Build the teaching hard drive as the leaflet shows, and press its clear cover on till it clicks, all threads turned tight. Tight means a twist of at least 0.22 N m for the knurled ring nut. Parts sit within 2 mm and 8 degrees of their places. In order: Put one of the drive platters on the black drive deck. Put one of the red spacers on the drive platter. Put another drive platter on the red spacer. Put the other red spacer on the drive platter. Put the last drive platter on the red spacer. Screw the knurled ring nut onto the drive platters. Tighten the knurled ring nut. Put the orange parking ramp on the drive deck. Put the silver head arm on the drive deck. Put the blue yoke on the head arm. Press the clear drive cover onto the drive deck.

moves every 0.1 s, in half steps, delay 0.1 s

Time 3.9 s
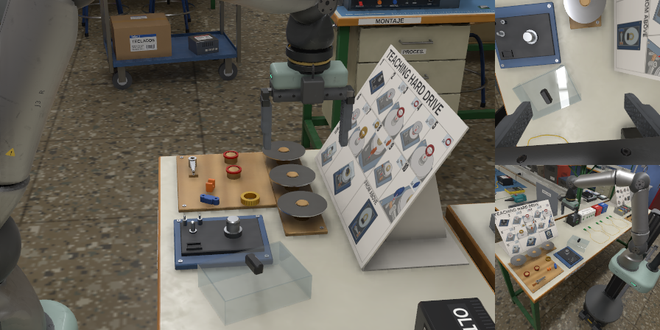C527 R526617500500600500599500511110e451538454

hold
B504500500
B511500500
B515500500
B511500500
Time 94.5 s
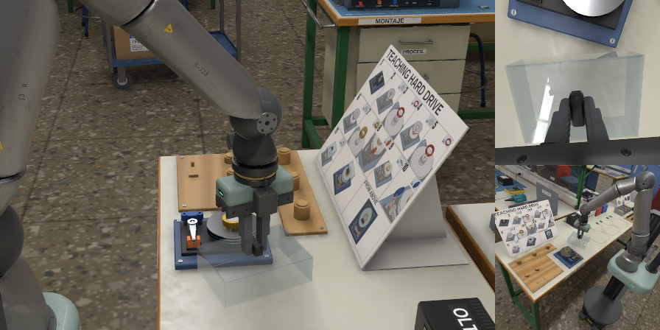C527 R506653482500600500590500545015e444535453

R476478564500510500500
R469488579500514500500
R466496584500520500500
R465500586500524500500
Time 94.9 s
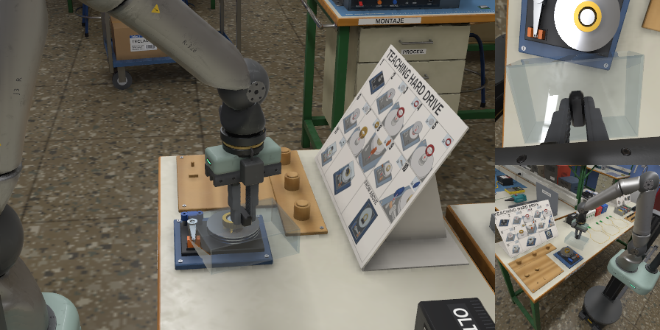C527 R501647495500600500593500538015e441534456

R467502582500526500500
R471508575500528500500
R478514556502522501500
R486518536503514499500
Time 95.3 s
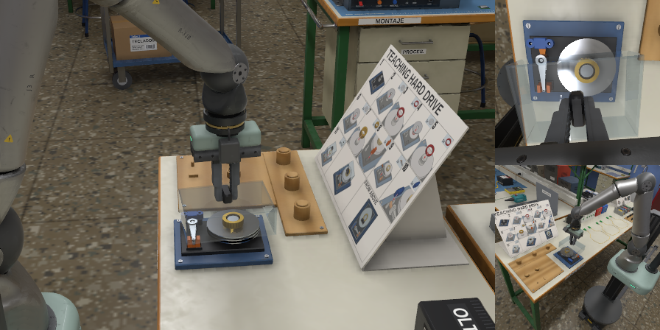C527 R494648513500600499598500518015e442535463

R494512517501508498500
hold
hold
hold
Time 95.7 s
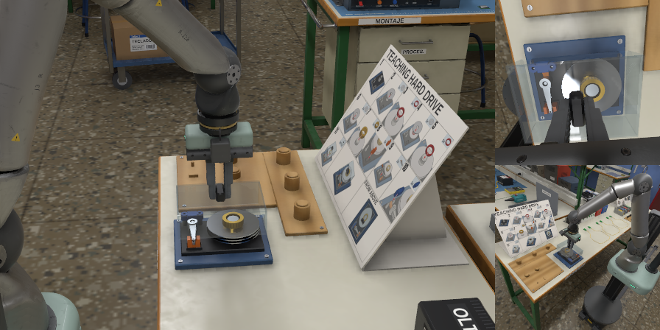C527 R492651518500600500599500511015e443536465

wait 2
R500500500
R500502500
R500506500
R500510500
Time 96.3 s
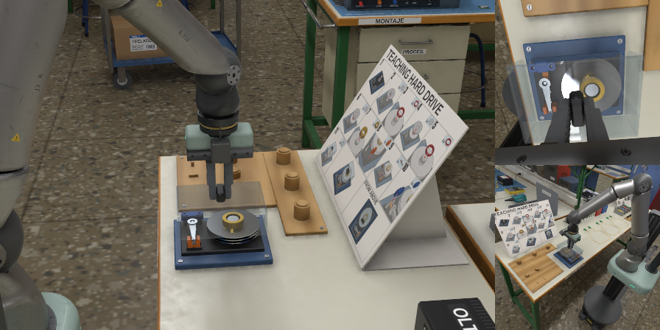C527 R492651518500600500599500511015e444536465

R500512500
R500510500
R498510499
R498510499
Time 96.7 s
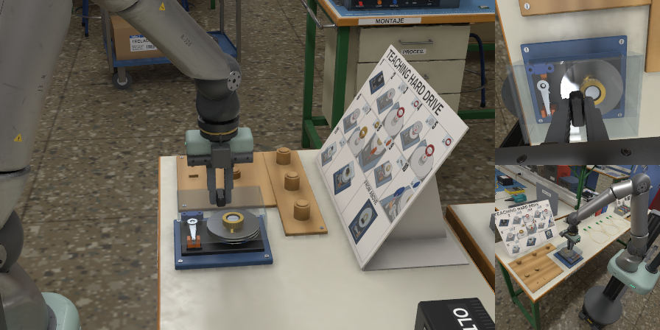C527 R492654518500600500599500511015e445537466

R500510500
R500510500
R500510500
R500510500
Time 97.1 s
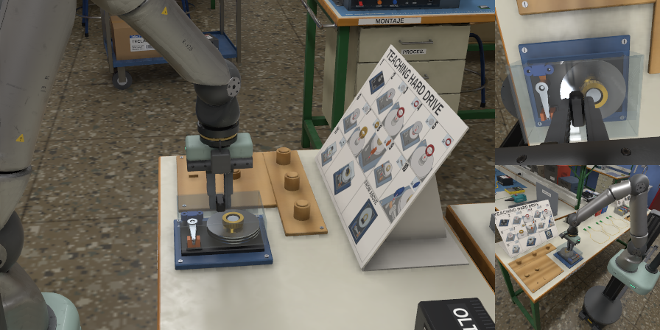C527 R492656518500600500599500511015e446538467

R500510500
R500510500
R500510500
R500510500
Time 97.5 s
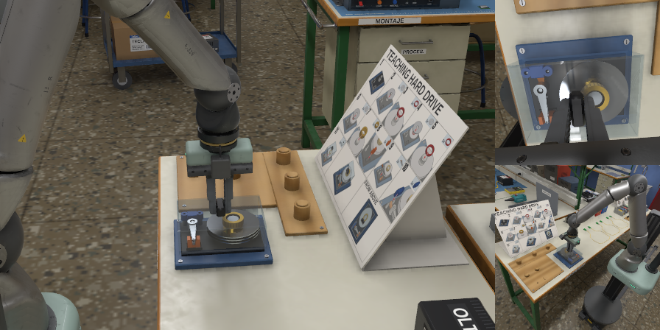C527 R492659518500600500599500511015e447538468

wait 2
R500502500
R500508500
R500514500
R500518500500500500500
R500522500
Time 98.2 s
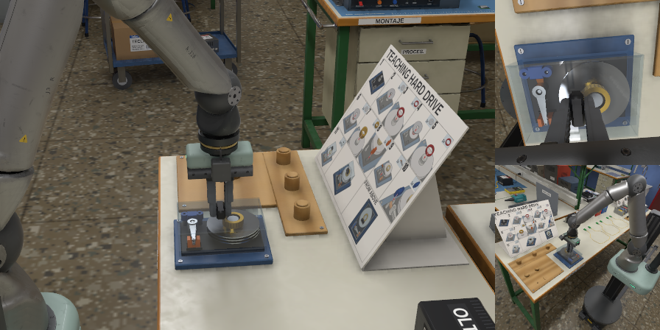C527 R492660518500600500599500511015e448539469

R500524500
R499524502
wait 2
R499516502
R499506502
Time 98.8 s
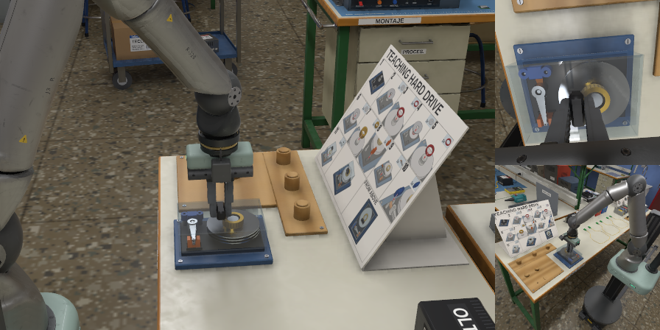C527 R492660518500600500599500511015e449539469

R499500502
R499496502
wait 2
R500500500
hold
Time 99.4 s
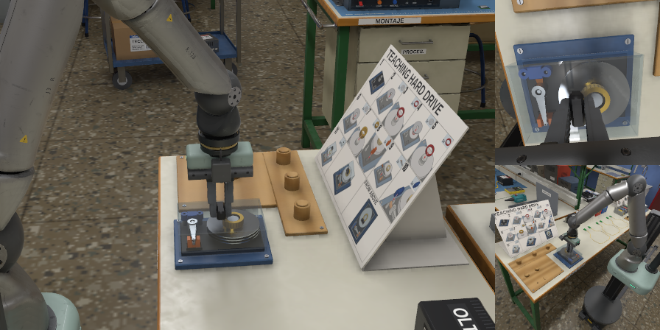C527 R492660518500600500599500511015e448539469

hold
hold
R500500500500500500515
hold
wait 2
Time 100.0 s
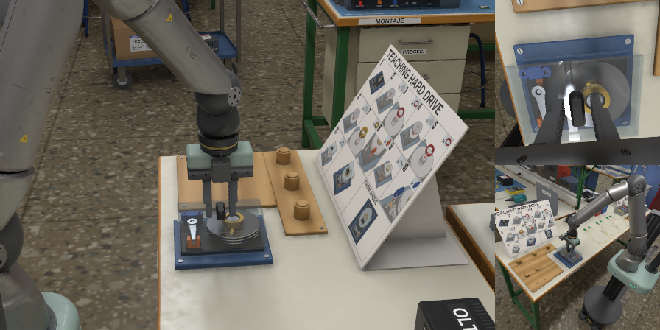C527 R492660518500600500599500511030e448539469

R500492500
R499472502
R499450502500500500540
R500430500
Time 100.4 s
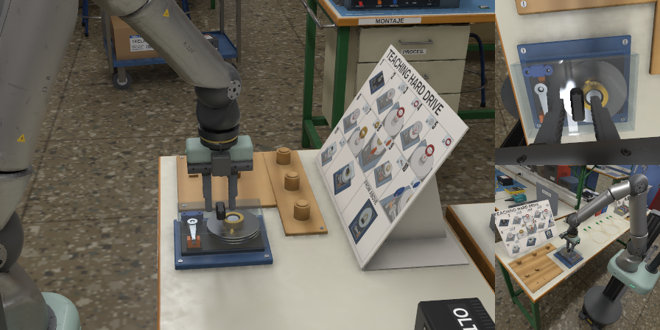C527 R492655518500600500599500511031e447538468

R500418500
R500420500
R500432500
R500450500
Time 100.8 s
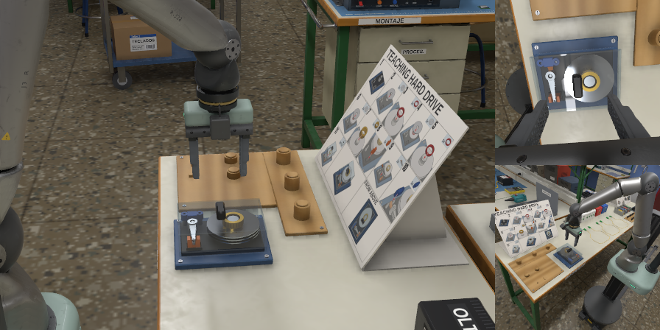C527 R492640518500600500599500511070e438534462

R500468500
hold
R500498500
hold
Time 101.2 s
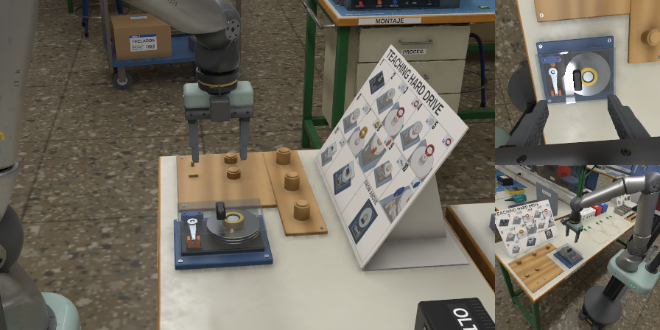C527 R492632518500600500599500511070e435533460

hold
hold
hold
hold
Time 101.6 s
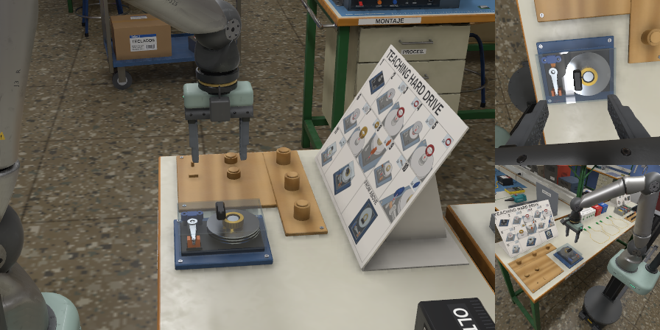C527 R492632518500600500599500511070e435533460

hold
hold
hold
hold
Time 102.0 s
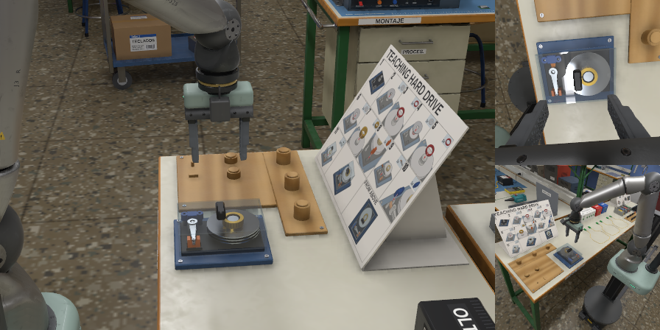C527 R492632518500600500599500511070e435533460

done
